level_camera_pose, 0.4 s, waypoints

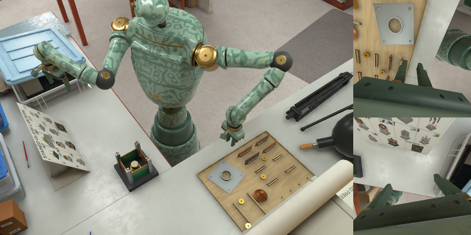R -611 1021 1065, 0 100 0, -87 0 50, 110. L 237 1209 836, 0 100 1, -58 -1 82, 26. Base. Camera 2142, -2 77 64, 100 2 0
R347755516500600500413500550110 L559802459500600501442499582026 B500500500

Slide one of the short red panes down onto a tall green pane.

L579811462500600500444499583026
